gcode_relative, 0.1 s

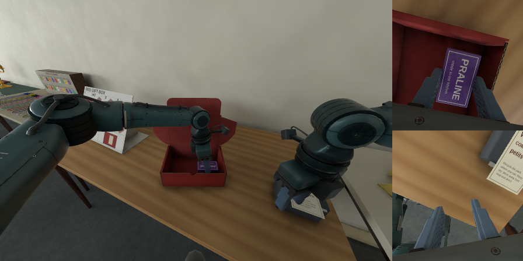R 293 -221 940, 0 0 -100, 26 -97 0, 39. L 489 -46 856, 0 -18 -98, -100 1 0, 47. Base. Camera 119 -1 1244, 85 0 -53, -1 -100 0

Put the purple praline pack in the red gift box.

T2 G91 G1 X0.0 Y0.0 Z-12.8 A0.0 B0.0 C0.0 S43.2
